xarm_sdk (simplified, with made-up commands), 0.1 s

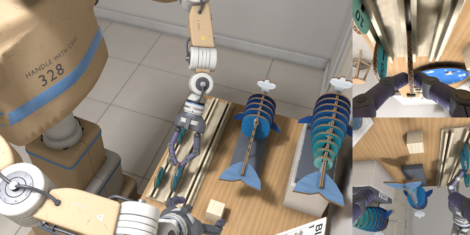R 543 -161 209, 11 74 -67, -99 15 0, 89, tips 0 -53 146, 0 53 146. L 407 31 93, 3 -69 -72, 100 5 0, 3, tips 0 10 147, 0 -10 148. Base. Camera 678 -601 1007, -28 63 -73, 91 41 0
right.set_servo_cartesian([542.8, -160.6, 208.5, 179.6, 48.1, -99.1])
right.set_gripper_position(603)
right.move_thumb(0.0, -53.4, 145.8)
right.move_index(0.0, 52.7, 146.3)
left.set_servo_cartesian([407.2, 31.2, 93.4, -180.0, 44.0, 92.9])
left.set_gripper_position(18)
left.move_thumb(0.0, 9.7, 146.6)
left.move_index(0.0, -9.6, 147.7)
base.move(0.0, 0.0, 0.0)

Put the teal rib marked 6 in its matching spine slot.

right.set_servo_cartesian([543.0, -160.5, 208.3, 179.6, 48.1, -99.1])
right.set_gripper_position(602)
right.move_thumb(0.0, -53.5, 145.8)
right.move_index(0.0, 53.0, 146.3)
left.set_servo_cartesian([407.0, 31.2, 93.5, -179.9, 43.9, 93.0])
left.set_gripper_position(0)
left.move_thumb(0.0, 2.9, 143.0)
left.move_index(0.0, 2.9, 141.5)
base.move(0.0, 0.1, 0.0)
